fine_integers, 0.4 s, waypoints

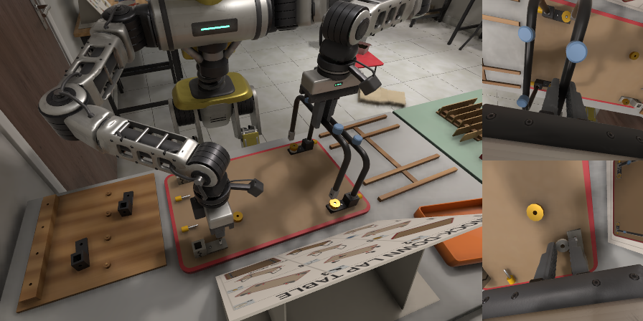R 501 -101 56, 0 0 -100, 100 6 0, 20. L 396 175 217, 0 0 -100, 6 -100 0, 13. Base. Camera 813 -124 591, -67 17 -72, 27 96 -2
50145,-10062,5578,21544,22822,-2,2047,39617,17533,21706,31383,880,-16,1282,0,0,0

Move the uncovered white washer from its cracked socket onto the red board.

46692,-9656,3691,21556,22842,-40,5,39604,17536,21742,31388,886,-9,0,0,-1,0
